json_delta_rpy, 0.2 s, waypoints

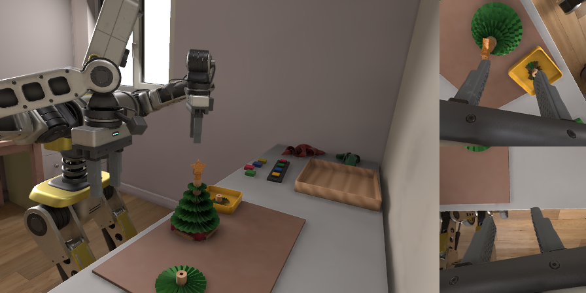R 348 -361 239, 0 0 -100, 0 -100 0, 46. L 410 -46 283, 0 0 -100, -50 87 0, 57. Base. Camera 688 -790 471, -25 93 -26, 96 28 7

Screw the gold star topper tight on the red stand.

{"right": {"position": {"x": 0.5, "y": 0.2, "z": 0.7}, "rotation": {"roll": 0.1, "pitch": -0.1, "yaw": -0.1}}, "left": {"position": {"x": -12.0, "y": 13.9, "z": 2.4}, "rotation": {"roll": 0.1, "pitch": 0.2, "yaw": 0.7}}, "base": {"forward": -0.3, "left": 0.0, "turn_left": 0.0}}
